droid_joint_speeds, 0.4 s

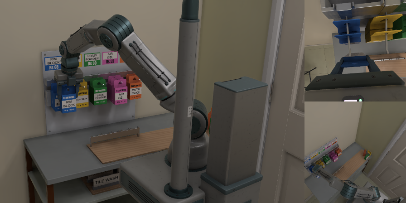R joints -50 40 -43 87 27 50 6, 638 200 241, 25 -2 -97, -9 -100 0, 63. Torso joints 532. Base. Camera -881 835 818, 76 -54 -34, -57 -82 3

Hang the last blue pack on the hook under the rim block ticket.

[-0.02, 0.02, 0.00, -0.06, -0.01, 0.04, 0.05, 0.45, 0.000, 0.000, 0.000, 0.000]
